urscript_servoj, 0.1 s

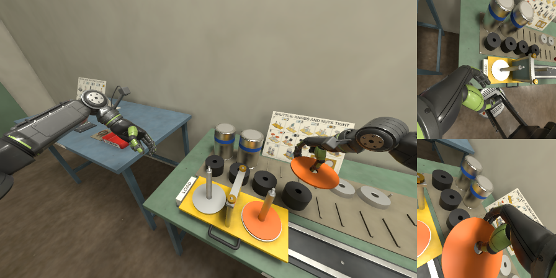R joints 105 79 -96 109 81 -59 22, 492 -360 259, 5 1 -100, 98 20 5, 52, tips 15 12 124, 24 79 125, 7 79 125, -10 42 56, -22 42 51. L joints 94 49 -82 68 125 -93 36, 492 219 308, -66 -56 -50, -71 26 65, 35, tips 15 -22 125, 24 -72 125, 7 -72 125, -10 -40 66, -21 -39 60. Torso joints 401. Base. Head 0 34. Camera 111 -1 622, 82 0 -57, 0 -100 0
servoj([1.8328, 1.3711, -1.6810, 1.8975, 1.4220, -1.0350, 0.3796]) # right
rq_move(117) # right
set_thumb([0.015, 0.012, 0.124]) # right
set_index([0.024, 0.079, 0.125]) # right
set_middle([0.007, 0.079, 0.125]) # right
set_ring([-0.010, 0.042, 0.056]) # right
set_little([-0.022, 0.042, 0.051]) # right
servoj([1.6353, 0.8508, -1.4256, 1.1931, 2.1832, -1.6170, 0.6268]) # left
rq_move(161) # left
set_thumb([0.015, -0.022, 0.125]) # left
set_index([0.024, -0.072, 0.125]) # left
set_middle([0.007, -0.072, 0.125]) # left
set_ring([-0.010, -0.040, 0.066]) # left
set_little([-0.021, -0.039, 0.060]) # left
set_torso([0.401])
set_base([0.000, 0.000, 0.0000])
set_head([0.0012, 0.5998])

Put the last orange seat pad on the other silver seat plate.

servoj([1.8314, 1.2663, -1.6669, 1.9790, 1.3161, -1.1014, 0.6307]) # right
rq_move(157) # right
set_thumb([0.017, 0.039, 0.119]) # right
set_index([0.023, 0.065, 0.123]) # right
set_middle([0.006, 0.066, 0.122]) # right
set_little([-0.021, 0.042, 0.051]) # right
servoj([1.6227, 0.8287, -1.4435, 1.1857, 2.2174, -1.6049, 0.7658]) # left
set_thumb([0.015, -0.021, 0.125]) # left
set_index([0.023, -0.072, 0.125]) # left
set_middle([0.007, -0.073, 0.125]) # left
set_ring([-0.010, -0.040, 0.067]) # left
set_base([0.000, 0.000, 0.0004])
set_head([0.0029, 0.6003])
